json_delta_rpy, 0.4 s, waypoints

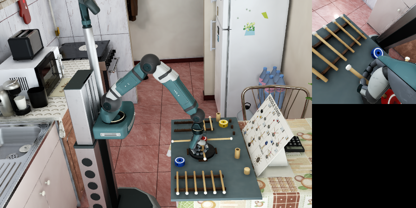R 563 -109 91, 60 1 -80, -80 -2 -60, 0, tips 18 36 105, 19 54 108, 6 45 63. Base. Camera 532 -1474 1192, -13 86 -50, 99 11 -8

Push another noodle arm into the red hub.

{"arm": {"position": {"x": -0.9, "y": 8.0, "z": 0.0}, "rotation": {"roll": 0.0, "pitch": 0.1, "yaw": -0.1}, "thumb": {"thumb_x": 2.6, "thumb_y": 20.0, "thumb_z": -12.8}, "index": {"index_x": 4.7, "index_y": -20.9, "index_z": -18.0}, "middle": {"middle_x": 0.0, "middle_y": -0.8, "middle_z": 0.0}}}
